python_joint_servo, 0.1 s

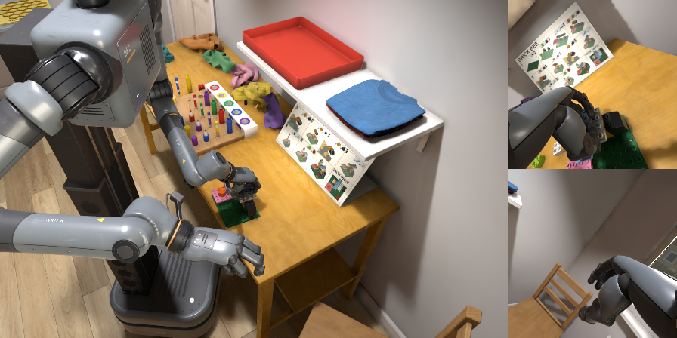R joints -50 53 32 129 -140 25 -153, 418 -412 378, 47 -6 -88, 87 -15 47, 44, tips 17 16 124, 26 77 125, 6 77 125, -13 40 67. L joints -4 4 -58 81 -39 -82 104, 375 17 82, 0 0 -100, -77 -64 0, 5, tips 17 -31 108, 25 -61 109, 6 -44 75, -13 -40 67. Torso joints 852. Base. Camera 465 -776 1045, -5 69 -72, 100 8 1
right.servo_j([-0.879, 0.925, 0.552, 2.257, -2.436, 0.433, -2.674])
right.gripper.move(0.044)
right.move_thumb(0.017, 0.016, 0.124)
right.move_index(0.026, 0.077, 0.125)
right.move_middle(0.006, 0.077, 0.125)
right.move_ring(-0.013, 0.040, 0.067)
left.servo_j([-0.078, 0.064, -1.010, 1.410, -0.678, -1.432, 1.821])
left.gripper.move(0.005)
left.move_thumb(0.017, -0.031, 0.108)
left.move_index(0.025, -0.061, 0.109)
left.move_middle(0.006, -0.044, 0.075)
left.move_ring(-0.013, -0.040, 0.067)
torso.move(0.852)
base.move(0.000, 0.000, 0.000)

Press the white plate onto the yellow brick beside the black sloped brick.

right.servo_j([-0.876, 0.926, 0.552, 2.256, -2.437, 0.435, -2.674])
right.gripper.move(0.045)
right.move_index(0.027, 0.077, 0.125)
right.move_ring(-0.013, 0.041, 0.066)
left.servo_j([-0.076, 0.063, -1.008, 1.401, -0.674, -1.427, 1.822])
left.gripper.move(0.007)
left.move_thumb(0.017, -0.030, 0.108)
left.move_index(0.025, -0.063, 0.110)
